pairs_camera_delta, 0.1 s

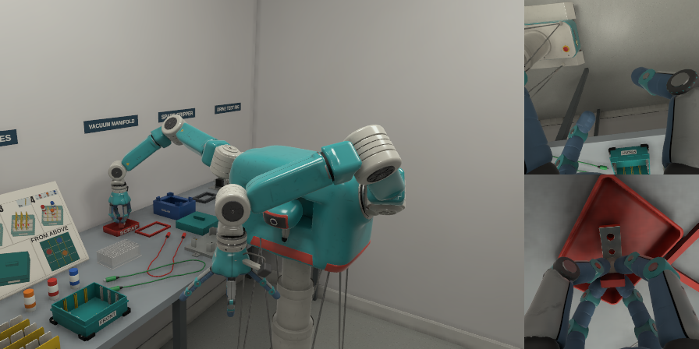R -585 187 1635, -5 96 29, 74 23 -63, 11, tips 0 -11 122, 13 0 122, 0 13 123, -13 0 122. L -66 264 821, -4 96 27, 10 27 -96, 52, tips 0 33 123, 96 0 108, 0 -33 123, -96 0 108. Base. Camera 1549, 4 -96 -27

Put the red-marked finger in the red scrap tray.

R: position x=+0 y=+8 z=+3 rotation rx=+0.0 ry=+0.0 rz=+0.1 grip=-11 thumb thumb_x=+0 thumb_y=+6 thumb_z=-3 index index_x=-16 index_y=+5 index_z=-9 middle middle_x=+1 middle_y=-17 middle_z=-10 ring ring_x=+15 ring_y=+5 ring_z=-8 | L: position x=+0 y=+0 z=+0 grip=+1 thumb thumb_x=+0 thumb_y=+0 thumb_z=+0 index index_x=+1 index_y=+0 index_z=+0 middle middle_x=+0 middle_y=+0 middle_z=+0 ring ring_x=+0 ring_y=+0 ring_z=+0 | base forward=+0 left=+0 turn_left=+0.0
